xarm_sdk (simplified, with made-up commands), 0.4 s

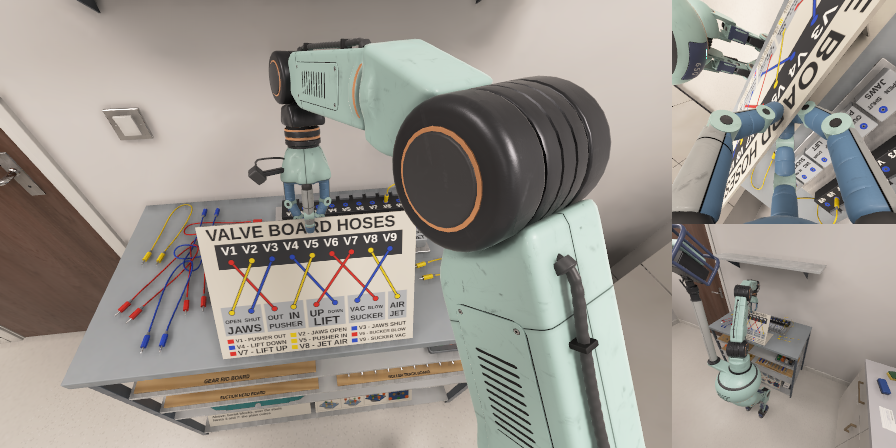R 433 213 1114, -37 0 -93, 93 2 -37, 0, tips 0 -8 146, 5 4 146, -5 4 146. Base. Camera 53 203 1524, 67 -7 -74, -10 -99 0
arm.set_servo_cartesian([433.3, 213.1, 1113.6, -158.4, -0.6, 90.9])
arm.set_gripper_position(0)
arm.move_thumb(0.0, -8.4, 145.9)
arm.move_index(5.1, 4.3, 146.1)
arm.move_middle(-4.6, 4.0, 146.5)
base.move(0.0, 0.0, 0.0)

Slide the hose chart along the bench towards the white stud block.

arm.set_servo_cartesian([383.0, 165.4, 1113.9, -158.4, -0.2, 95.9])
arm.set_gripper_position(234)
arm.move_thumb(0.0, 19.8, 126.3)
arm.move_index(-26.4, -15.3, 114.2)
arm.move_middle(27.7, -15.8, 113.0)
base.move(0.1, 0.1, 0.0)
